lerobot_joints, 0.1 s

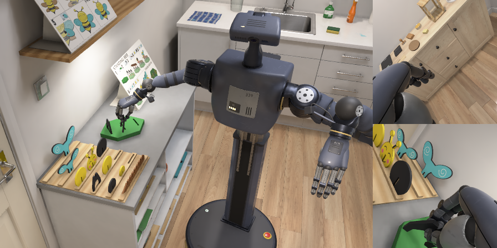R joints -66 11 62 109 84 -28 -30, 87 -632 118, 22 -17 -96, 77 -58 27, 2, tips 16 38 124, 21 55 126, 4 54 125, -13 52 122, -28 51 110. L joints 56 79 -17 125 83 -98 38, 422 358 457, 0 0 -100, -100 0 0, 96, tips 15 12 123, 21 -106 124, 4 -106 125, -13 -107 122, -28 -104 102. Torso joints 790. Base. Camera 1286 347 1223, -71 -36 -60, -46 89 2
{"right_j1.pos": -65.9, "right_j2.pos": 10.8, "right_j3.pos": 62.4, "right_j4.pos": 108.8, "right_j5.pos": 83.5, "right_j6.pos": -28.0, "right_j7.pos": -29.9, "right_grip.pos": 2, "right_thumb_x.pos": 15.8, "right_thumb_y.pos": 37.5, "right_thumb_z.pos": 124.2, "right_index_x.pos": 21.2, "right_index_y.pos": 54.9, "right_index_z.pos": 125.5, "right_middle_x.pos": 4.2, "right_middle_y.pos": 53.8, "right_middle_z.pos": 125.0, "right_ring_x.pos": -12.6, "right_ring_y.pos": 52.1, "right_ring_z.pos": 121.8, "right_little_x.pos": -27.9, "right_little_y.pos": 51.2, "right_little_z.pos": 109.6, "left_j1.pos": 56.2, "left_j2.pos": 78.7, "left_j3.pos": -17.2, "left_j4.pos": 125.1, "left_j5.pos": 82.6, "left_j6.pos": -98.0, "left_j7.pos": 38.2, "left_grip.pos": 100, "left_thumb_x.pos": 15.1, "left_thumb_y.pos": 12.0, "left_thumb_z.pos": 123.1, "left_index_x.pos": 21.1, "left_index_y.pos": -105.7, "left_index_z.pos": 124.2, "left_middle_x.pos": 4.0, "left_middle_y.pos": -106.2, "left_middle_z.pos": 125.3, "left_ring_x.pos": -12.5, "left_ring_y.pos": -106.9, "left_ring_z.pos": 121.5, "left_little_x.pos": -28.1, "left_little_y.pos": -104.4, "left_little_z.pos": 102.2, "t1.pos": 790.2, "forward.pos": 0.0, "left.pos": 0.0, "turn_left.pos": 0.0}

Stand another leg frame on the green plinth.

{"right_j1.pos": -59.3, "right_j2.pos": 10.1, "right_j3.pos": 70.3, "right_j4.pos": 99.4, "right_j5.pos": 99.5, "right_j6.pos": -40.2, "right_j7.pos": -54.9, "right_grip.pos": 0, "right_thumb_x.pos": 16.2, "right_thumb_y.pos": 48.7, "right_thumb_z.pos": 120.4, "right_index_x.pos": 20.6, "right_index_y.pos": 47.7, "right_index_z.pos": 122.8, "right_middle_x.pos": 4.4, "right_middle_y.pos": 52.4, "right_middle_z.pos": 123.9, "right_ring_x.pos": -12.4, "right_ring_y.pos": 50.8, "right_ring_z.pos": 121.3, "right_little_x.pos": -27.8, "right_little_y.pos": 51.1, "right_little_z.pos": 109.7, "left_j1.pos": 56.5, "left_j2.pos": 78.4, "left_j3.pos": -17.3, "left_j4.pos": 125.0, "left_j5.pos": 82.5, "left_j6.pos": -98.4, "left_j7.pos": 38.2, "left_grip.pos": 100, "left_thumb_x.pos": 15.1, "left_thumb_y.pos": 12.0, "left_thumb_z.pos": 123.1, "left_index_x.pos": 21.1, "left_index_y.pos": -105.7, "left_index_z.pos": 124.2, "left_middle_x.pos": 4.0, "left_middle_y.pos": -106.2, "left_middle_z.pos": 125.3, "left_ring_x.pos": -12.5, "left_ring_y.pos": -106.9, "left_ring_z.pos": 121.5, "left_little_x.pos": -28.1, "left_little_y.pos": -104.4, "left_little_z.pos": 102.2, "t1.pos": 789.1, "forward.pos": 0.0, "left.pos": 0.0, "turn_left.pos": 0.0}
